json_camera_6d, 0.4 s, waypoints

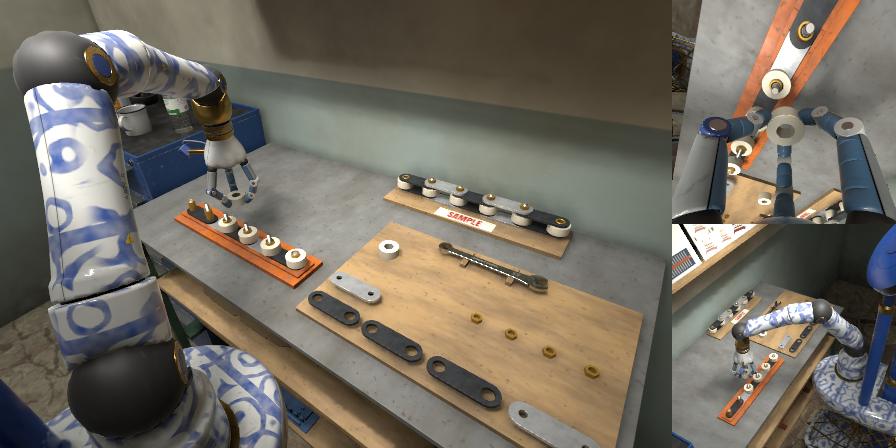R -229 -62 873, 8 81 58, 63 -49 60, 34, tips 0 -24 146, 23 13 146, -21 13 146. Base. Camera 542, -7 -81 -58
{"arm": {"position": [-0.229, -0.062, 0.873], "rotation": [-0.775, -0.315, 0.548, 0.627, -0.491, 0.605], "gripper": 0.034, "thumb": [0.000, -0.024, 0.146], "index": [0.023, 0.013, 0.146], "middle": [-0.021, 0.013, 0.146]}, "base": [0.000, 0.000, 0.000]}

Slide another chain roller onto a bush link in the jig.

{"arm": {"position": [-0.322, -0.068, 0.916], "rotation": [-0.777, -0.319, 0.543, 0.626, -0.491, 0.606], "gripper": 0.019, "thumb": [0.000, 0.002, 0.132], "index": [-0.011, -0.008, 0.123], "middle": [0.014, -0.005, 0.123]}, "base": [0.000, 0.000, 0.000]}
